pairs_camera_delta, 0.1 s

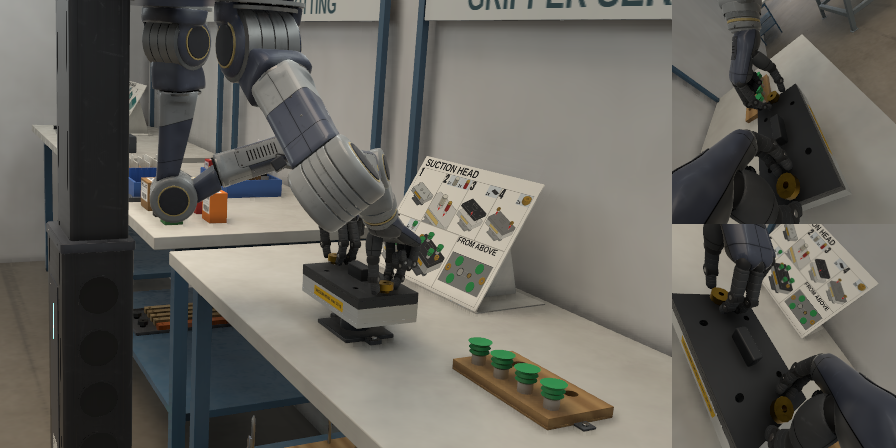R 83 103 1425, -6 98 20, 55 -13 82, 37, tips 15 21 125, 24 73 126, 6 73 126, -10 40 63, -22 39 57. L -2 60 1595, -6 98 21, -59 -20 78, 37, tips 14 -21 124, 24 -73 126, 6 -73 126, -10 -40 63, -21 -39 58. Base. Camera 514, 6 -98 -21

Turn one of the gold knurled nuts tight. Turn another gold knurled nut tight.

R: position x=+2 y=-1 z=+0 rotation rx=+1.7 ry=-16.1 rz=-3.3 grip=+1 thumb thumb_x=+0 thumb_y=+0 thumb_z=+0 index index_x=+0 index_y=+0 index_z=+0 middle middle_x=+0 middle_y=+0 middle_z=+0 ring ring_x=+0 ring_y=+0 ring_z=+2 little little_x=+1 little_y=+0 little_z=+1 | L: position x=+1 y=+0 z=+1 rotation rx=+1.4 ry=-16.0 rz=-3.7 grip=+1 thumb thumb_x=+0 thumb_y=+0 thumb_z=+0 index index_x=+0 index_y=-1 index_z=+0 middle middle_x=+0 middle_y=+0 middle_z=+0 ring ring_x=+0 ring_y=+0 ring_z=+2 little little_x=+0 little_y=+0 little_z=+2 | base forward=+0 left=+0 turn_left=+0.0
